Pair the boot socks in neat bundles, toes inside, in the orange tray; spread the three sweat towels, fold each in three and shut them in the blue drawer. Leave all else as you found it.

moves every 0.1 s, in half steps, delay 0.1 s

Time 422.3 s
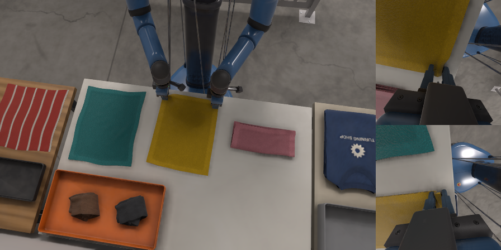C571 R467799388500600497516503599019e444741465 L526799376499600497516503599018e570741444

R498506492 L498504492500500500494
R499506496500500500495
L501504498502500499496
R500504500502500499497
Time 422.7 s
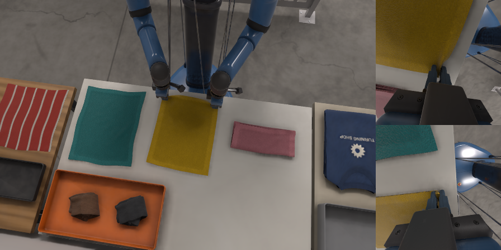C571 R467799387500600497516503599009e444741465 L526799375499600497516503599007e570741443

L500504500500500500497
R500506500502500501497
hold
R498504501500500500500
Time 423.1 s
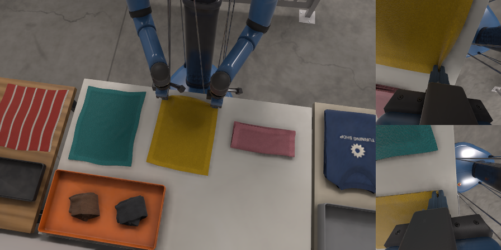C571 R467799386499600497516503599004e445741464 L526799375499600497516503599004e570741443

hold
R500506500 L501504502502500499504
R500506500502500499504
hold
R500504500500500500490 L502502499500500500490
R499492496 L499492496
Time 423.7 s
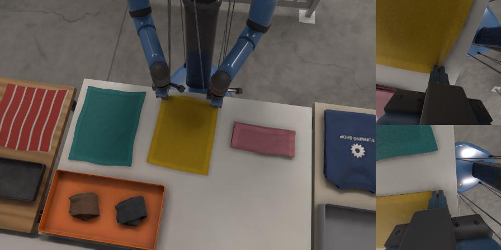C571 R467799386500600497516503599004e444741465 L526799375499600497516503599005e570741444

R497480490498500501500 L497478490498500499500
R497464480496500501500 L495464481496500499500
R497454474494500502500 L493456473494500502500
R494454470494500502500 L492454469494500502500
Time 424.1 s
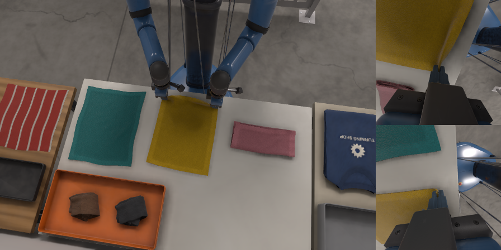C571 R467793383499600495516505599004e445742462 L525793372499600495516505599004e568742441

R493458467494500502500 L493456465492500502500
R494462460492500502500 L491462459492500500500
R490468455492500502500 L490468453492500500500
R489474451492500502500 L489474449492500500500
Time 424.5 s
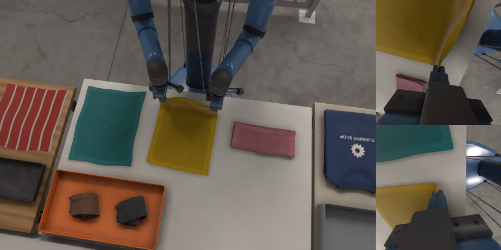C571 R465784375498599489515511598004e448743456 L523784363498599489515511598004e564743435

R491482451492500502500 L488482447492500502500
R491496451500500500500 L489496449500500500500
R490510453512500497500 L490510453510500497500
R491522457518500497500 L490522455516500498500
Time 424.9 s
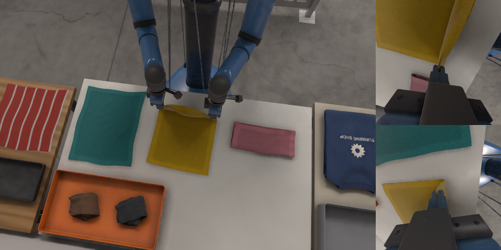C571 R463782363499600491516509598004e451744445 L521782351499599490515510598004e558744425

R492530461518500497500 L491530457520502497500
R493534465522500496500 L492534463524502496500
R492536469526500495500 L496536468526500495500
R493538473526500495500 L496538470526500495500
